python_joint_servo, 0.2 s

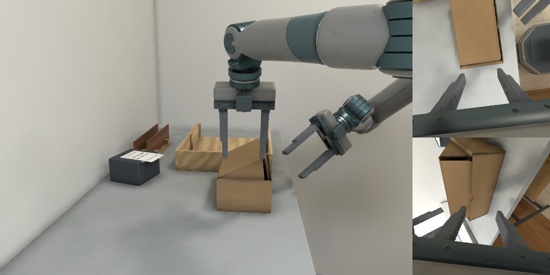R joints 32 41 -58 134 13 -62 152, 566 -63 94, 71 50 -50, -57 -1 -82, 70. L joints 91 26 -91 79 -81 79 142, 704 88 166, 0 -23 -97, -100 -1 0, 74. Torso joints 779. Base. Camera 680 896 415, 13 -96 -26, -99 -14 -1
right.servo_j([0.567, 0.712, -1.004, 2.346, 0.234, -1.074, 2.654])
right.gripper.move(0.070)
left.servo_j([1.591, 0.450, -1.590, 1.371, -1.412, 1.375, 2.486])
left.gripper.move(0.074)
torso.move(0.779)
base.move(0.000, 0.000, 0.000)

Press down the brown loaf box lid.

right.servo_j([0.566, 0.713, -1.003, 2.343, 0.235, -1.070, 2.654])
left.servo_j([1.637, 0.379, -1.602, 1.354, -1.413, 1.424, 2.547])
left.gripper.move(0.071)
